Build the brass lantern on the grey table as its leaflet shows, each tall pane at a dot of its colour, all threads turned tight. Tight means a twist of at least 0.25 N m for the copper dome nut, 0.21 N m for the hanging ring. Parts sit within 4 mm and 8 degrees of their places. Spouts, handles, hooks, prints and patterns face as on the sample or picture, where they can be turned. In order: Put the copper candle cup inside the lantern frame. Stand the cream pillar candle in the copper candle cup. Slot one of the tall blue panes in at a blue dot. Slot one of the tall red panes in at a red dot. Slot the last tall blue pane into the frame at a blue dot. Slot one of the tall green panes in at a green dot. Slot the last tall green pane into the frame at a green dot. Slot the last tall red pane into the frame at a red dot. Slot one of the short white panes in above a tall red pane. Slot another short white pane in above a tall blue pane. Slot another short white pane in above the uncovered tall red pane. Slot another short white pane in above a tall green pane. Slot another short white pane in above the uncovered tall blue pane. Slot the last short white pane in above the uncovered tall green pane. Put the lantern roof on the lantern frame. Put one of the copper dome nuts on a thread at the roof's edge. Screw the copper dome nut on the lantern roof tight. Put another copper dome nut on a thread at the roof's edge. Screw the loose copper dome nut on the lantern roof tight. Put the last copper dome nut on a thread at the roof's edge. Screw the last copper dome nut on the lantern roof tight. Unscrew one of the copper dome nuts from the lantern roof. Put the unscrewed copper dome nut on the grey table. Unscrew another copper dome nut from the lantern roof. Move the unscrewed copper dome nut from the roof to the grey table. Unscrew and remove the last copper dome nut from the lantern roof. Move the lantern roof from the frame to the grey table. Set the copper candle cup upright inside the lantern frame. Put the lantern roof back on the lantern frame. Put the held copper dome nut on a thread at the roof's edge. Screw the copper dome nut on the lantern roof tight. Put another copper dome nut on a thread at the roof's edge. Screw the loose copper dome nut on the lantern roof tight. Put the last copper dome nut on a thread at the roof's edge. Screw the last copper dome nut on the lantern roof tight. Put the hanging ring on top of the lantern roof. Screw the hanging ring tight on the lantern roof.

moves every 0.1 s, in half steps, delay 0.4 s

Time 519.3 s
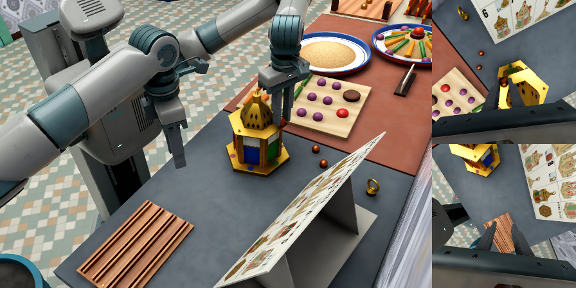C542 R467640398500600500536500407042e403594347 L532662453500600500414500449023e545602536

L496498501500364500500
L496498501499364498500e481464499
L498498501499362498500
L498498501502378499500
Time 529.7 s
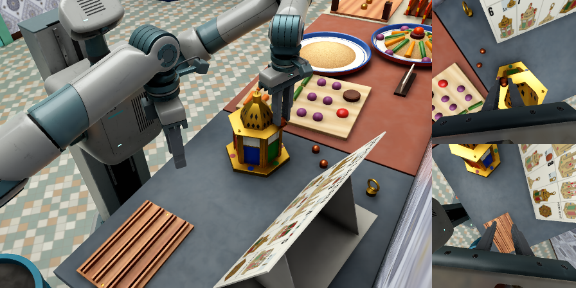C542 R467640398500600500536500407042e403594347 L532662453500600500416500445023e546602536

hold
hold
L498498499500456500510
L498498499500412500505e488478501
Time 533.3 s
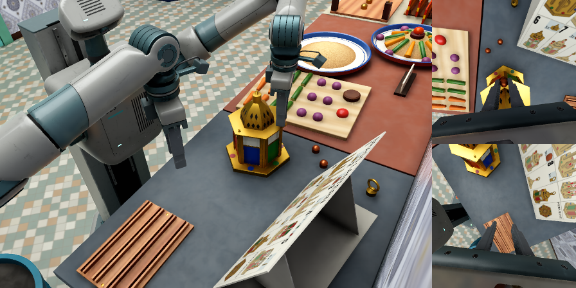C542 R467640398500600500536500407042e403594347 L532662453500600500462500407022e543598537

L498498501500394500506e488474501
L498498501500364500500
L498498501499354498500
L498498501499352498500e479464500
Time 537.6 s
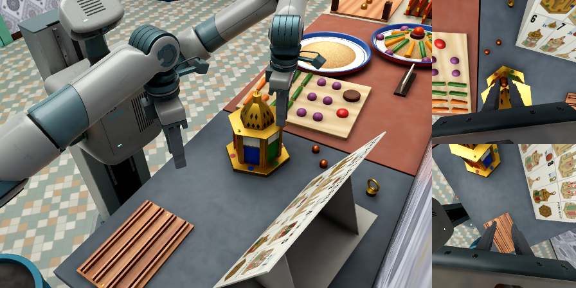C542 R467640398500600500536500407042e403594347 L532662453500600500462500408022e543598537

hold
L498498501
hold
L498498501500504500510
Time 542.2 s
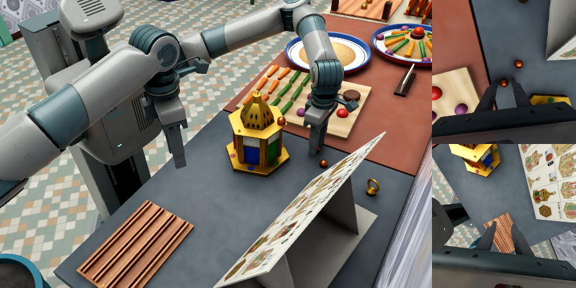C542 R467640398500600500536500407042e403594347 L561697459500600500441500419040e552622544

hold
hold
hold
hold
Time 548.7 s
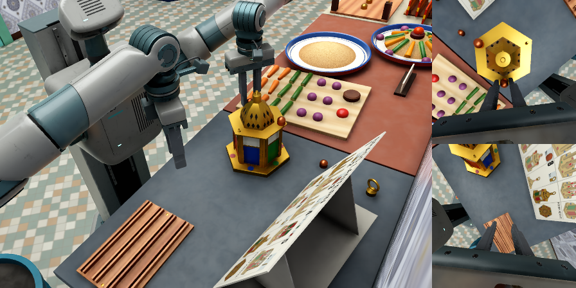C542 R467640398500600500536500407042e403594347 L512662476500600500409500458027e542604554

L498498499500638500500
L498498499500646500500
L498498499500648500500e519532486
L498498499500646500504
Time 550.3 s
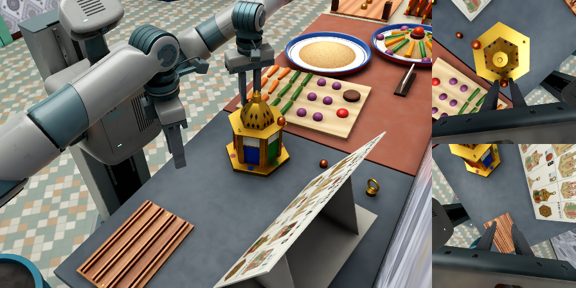C542 R467640398500600500536500407042e403594347 L512662476500600500408500462028e542604554

L498498499500636500500
L498498499500646500500e519532486
L498498499500648500500
L498498499500648500500
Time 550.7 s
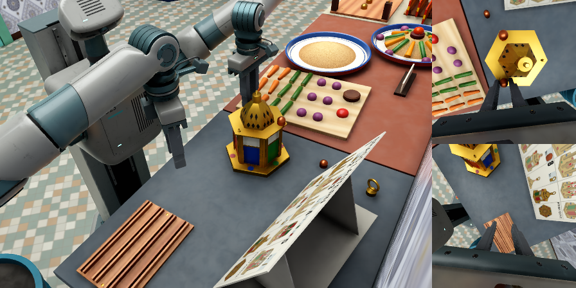C542 R467640398500600500536500407042e403594347 L512662476500600500432500427022e541601555

L498498499500630500500e517530487
L498498499500554500500
L498498499500464500510
L498498499500394500505e488476510
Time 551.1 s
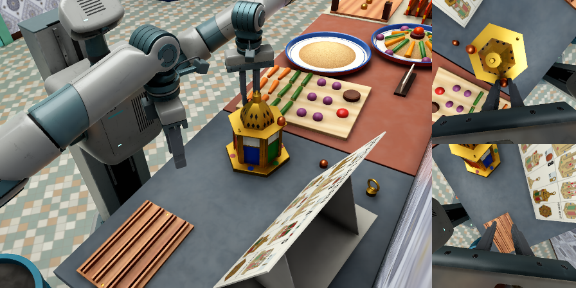C542 R467640398500600500536500407042e403594347 L512662476500600500400500497022e544606553

L498498499500362500500
L496498501500354500500
L496498501500354500500e480468512
L498498501500354500500
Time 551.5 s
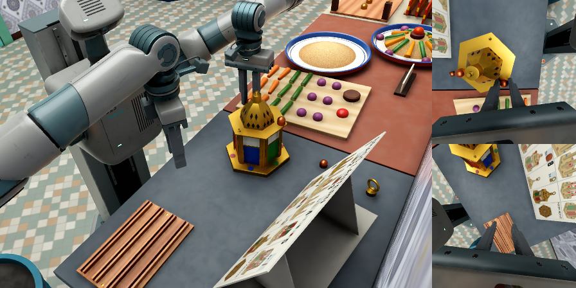C542 R467640398500600500536500407042e403594347 L512662476500600500408500539032e545609552

L498498501499368498500
L498498501499442498500
L498498501499530498489e505506496
L498498501500598500500
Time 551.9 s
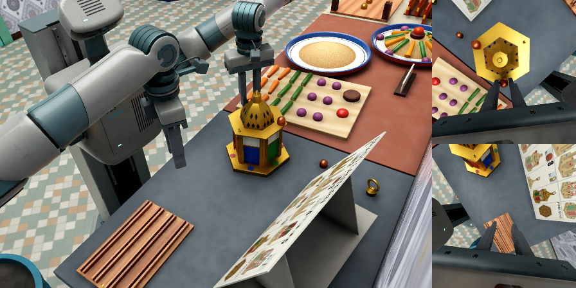C542 R467640398500600500536500407042e403594347 L512662476500600500408500462027e543604554

L498498499500628500500e518526489
L498498499500636500500
L498498499500638500500e518530489
L498498499500638500500
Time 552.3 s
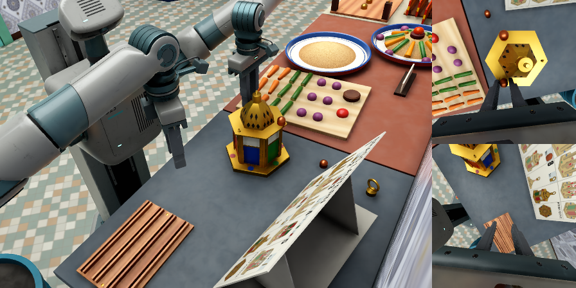C542 R467640398500600500536500407042e403594347 L512662476500600500428500431022e541602555

L498498499500630500500
L498498499500594500500e512520490
hold
hold
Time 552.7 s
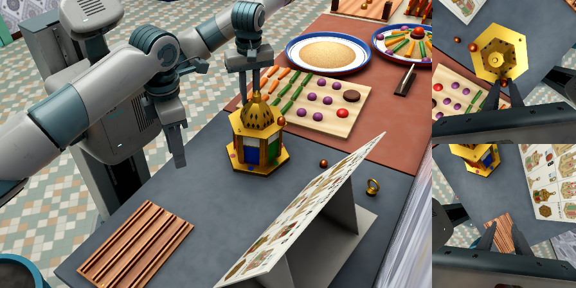C542 R467640398500600500536500407042e403594347 L512662476500600500400500490022e543606553

hold
hold
hold
L498498499500456500510
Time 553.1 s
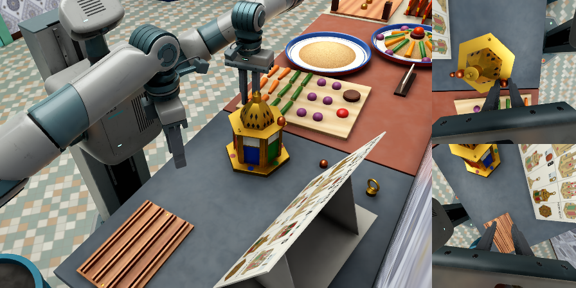C542 R467640398500600500536500407042e403594347 L512662476500600500412500548022e545609552

L498498499500414500505
L498498501500378500500e486474510
L496498501500366500500
L496496501500364500500
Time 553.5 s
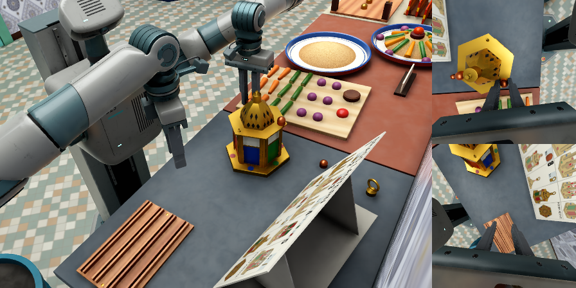C542 R467640398500600500536500407042e403594347 L512662476500600500413500549022e545609552

L496498501500364500500e484470509
L498498501500364500500
L498498501500378500500
L498498501500452500500e492488502
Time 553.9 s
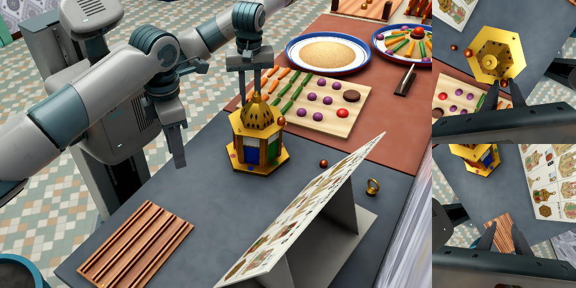C542 R467640398500600500536500407042e403594347 L512662476500600500401500486027e544606553

L498498501499538498488
L498498501499608498500
L498498499500638500500e521532486
L498498499500646500500
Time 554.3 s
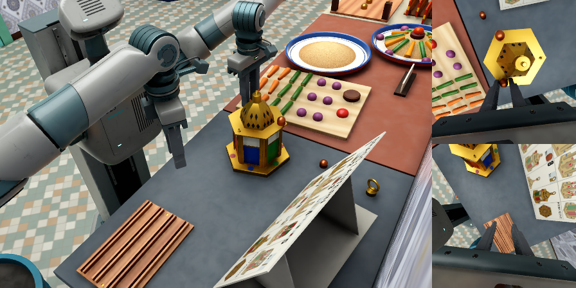C542 R467640398500600500536500407042e403594347 L512662476500600500436500423027e541601555

L498498499500646500500e519530486
L498498499498646501500
L498498499498632501500
L498498499500554500500e507512496
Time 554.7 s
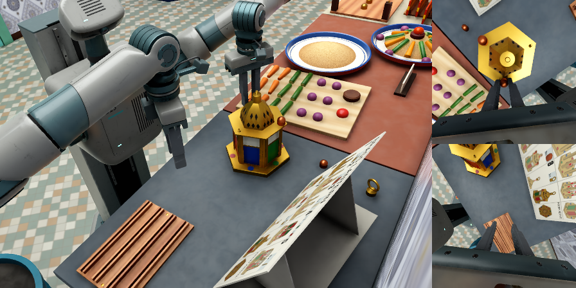C542 R467640398500600500536500407042e403594347 L512662476500600500406500466023e542604554

L498498499500464500510
L498498499500394500505
L498498499500362500500e485472513
L498498501500354500500
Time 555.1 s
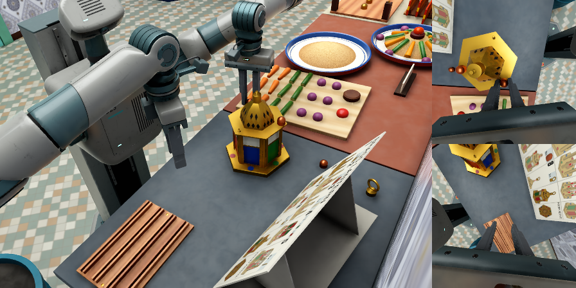C542 R467640398500600500536500407042e403594347 L512662476500600500411500546023e546609552

L496498501499354498500e481464514
L496498501499354498500
L498498501499368498500
L498498501500446500500e493488504
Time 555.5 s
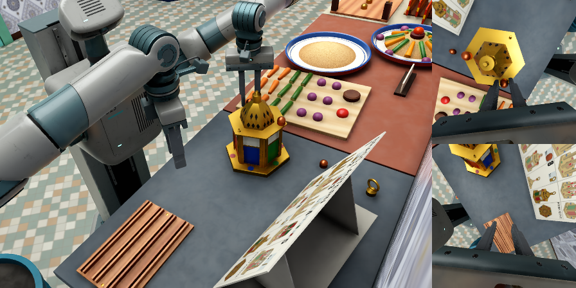C542 R467640398500600500536500407042e403594347 L512662475500600500400500492028e544607553

L498498501500536500488
L498498501500608500500
L498498499500636500500e520530488
L498498499500646500500
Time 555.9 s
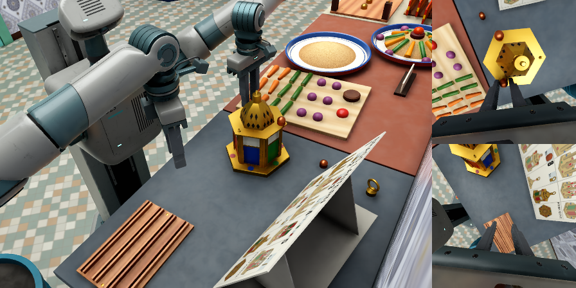C542 R467640398500600500536500407042e403594347 L512662476500600500436500423028e541601555

L498498499500646500500
L498498501500646500500e518532489
L498498501498632501500
L498498501500554500500
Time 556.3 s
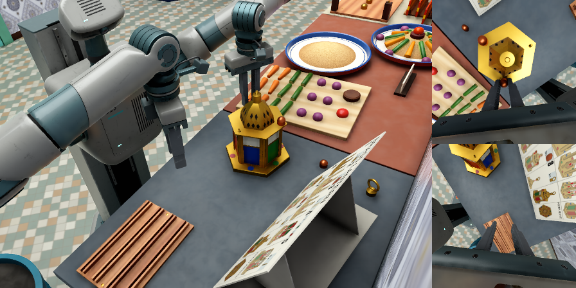C542 R467640398500600500536500407042e403594347 L512662476500600500403500476022e543605553

L498498501500464500510
L498498499500394500506e488474508
L498498499500364500500
L496498501500356500500
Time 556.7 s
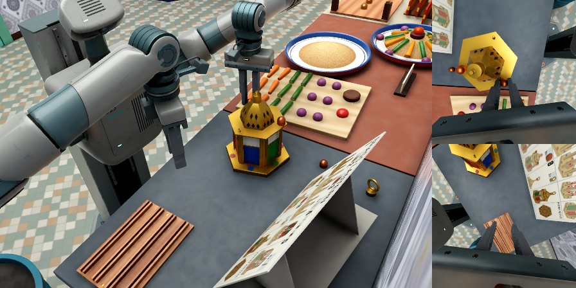C542 R467640398500600500536500407042e403594347 L512662476500600500411500546022e545609552

L496498501500354500500e482470511
L498498501499352498500
L498498501499368498500
L498498501499442498500e492486502
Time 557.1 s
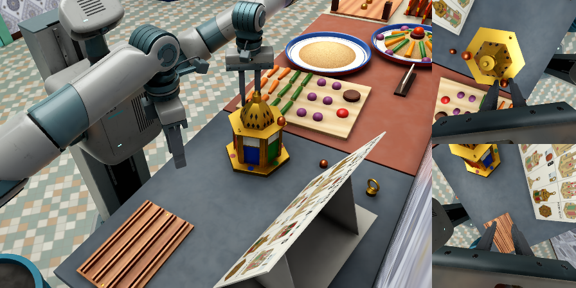C542 R467640398500600500536500407042e403594347 L512662476500600500400500492028e544606553

L498498501500530500488
L498498501500598500500
L498498499500628500500e518528491
L498498499500636500500
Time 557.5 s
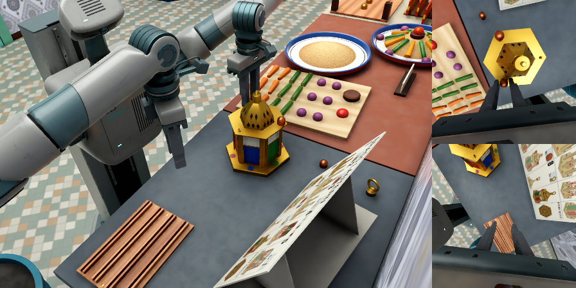C542 R467640398500600500536500407042e403594347 L512662476500600500436500423028e541601555

L498498499500638500500
L498498499500638500500e518530489
L498498499500630500500
L498498499500592500500
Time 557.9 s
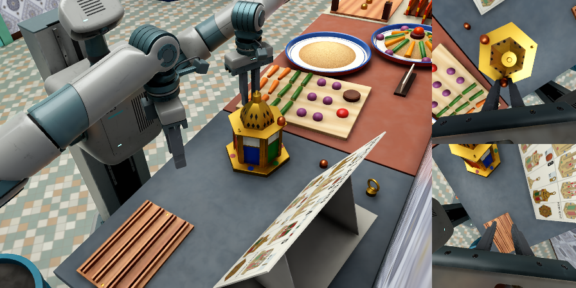C542 R467640398500600500536500407042e403594347 L512662476500600500408500462022e542603554

L498498499500550500500
L498498499500518500500
hold
hold
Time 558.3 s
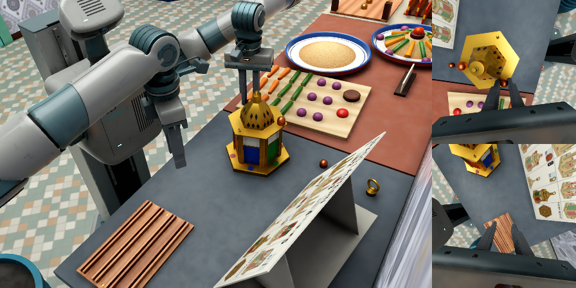C542 R467640398500600500536500407042e403594347 L512662476500600500407500537022e545608552

hold
L498498499500456500510
L498498499500412500505e491482507
L498498501500376500500
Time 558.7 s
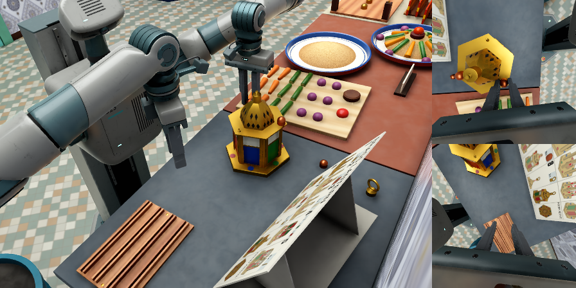C542 R467640398500600500536500407042e403594347 L512662476500600500413500549022e546610552

L496498501500366500500e483470513
L496498501500364500500
L498498501500364500500
L498498501500364500500e482468509
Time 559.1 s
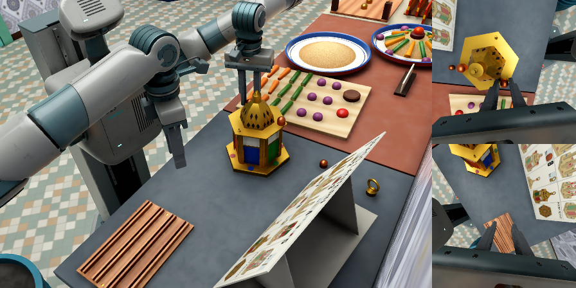C542 R467640398500600500536500407042e403594347 L512662475500600500401500514027e544607552

L498498501500378500500
L498496501499452498500
L498498501499540498488
L498498501499608498500e516526489
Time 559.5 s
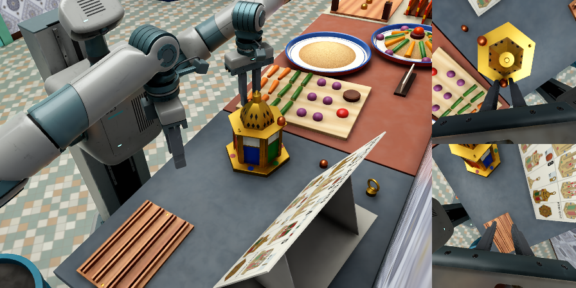C542 R467640398500600500536500407042e403594347 L512662476500600500419500441027e542603554

L498500499500638500500
L498500499500646500500e517528487
L498498501500648500500
L498498501500648500500
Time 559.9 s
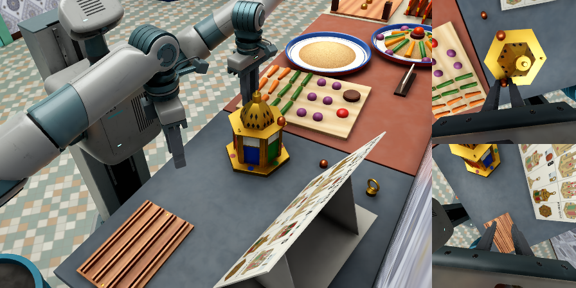C542 R467640398500600500536500407042e403594347 L512662476500600500421500439023e542602554

L498498501500632500500
L498498501500554500500e507512494
L498498499500464500510
L498498499500394500505
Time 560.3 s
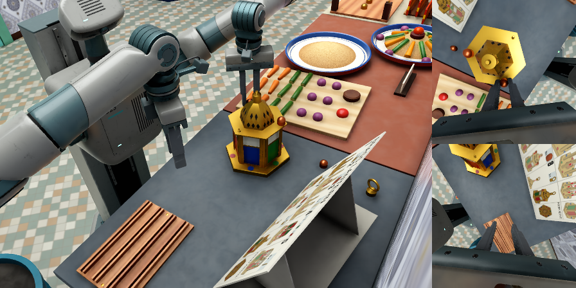C542 R467640398500600500536500407042e403594347 L512662476500600500400500508023e544606553

L498498501500364500500e484470511
L498498501500356500500
L498498501500354500500
L496498501499352498500e480468510
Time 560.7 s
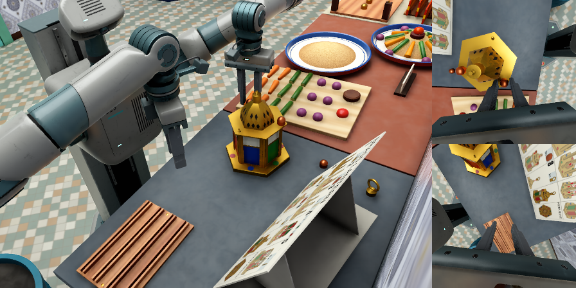C542 R467640398500600500536500407042e403594347 L512662476500600500405500531033e545609552

L498498501499368498500
L498498501499446498500
L498498501500536500488e505508496
L498498501500606500500
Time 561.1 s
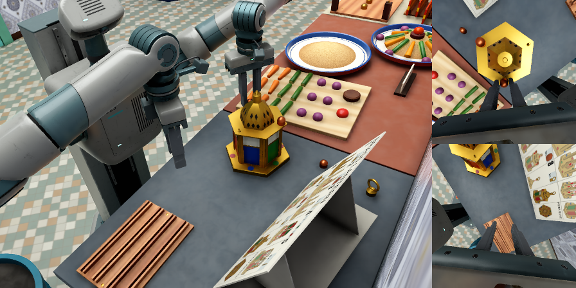C542 R467640398500600500536500407042e403594347 L512662476500600500412500453028e543604554

L498500501500636500500
L498500501500646500500e520532488
L498500501500648500500
L498500501500648500500
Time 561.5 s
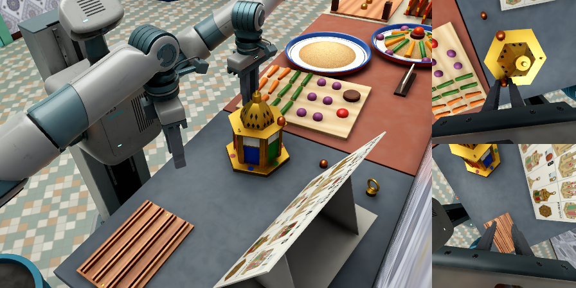C542 R467640398500600500536500407042e403594347 L512662476500600500426500432022e541601555

L498500501500632500500e517530487
L498500501500554500500
L498498501500464500510
L498498501500392500505e488478508
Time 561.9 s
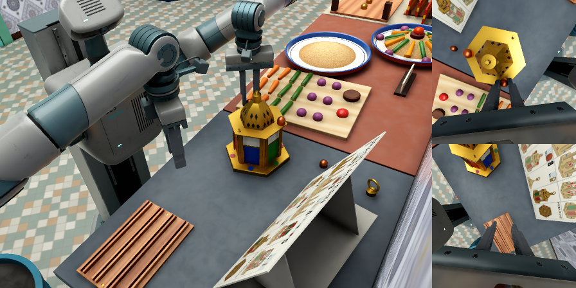C542 R467640398500600500536500407042e403594347 L512662476500600500400500508022e544606553

L498498499500362500500
L498498499500354500500e482466511
L496498501500354500500
L498498501500354500500e480466510
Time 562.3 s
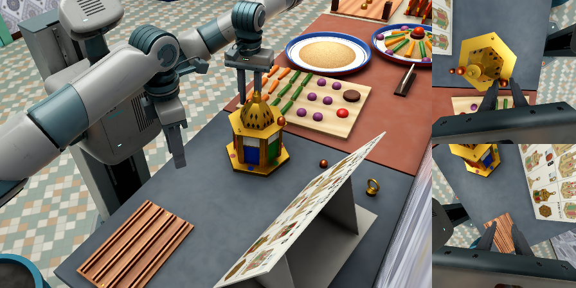C542 R467640398500600500536500407042e403594347 L512662476500600500405500532030e545609552

L496498501500368500500
L498498501500444500500
L498498501499530498489
L498498501499598498500e514522490
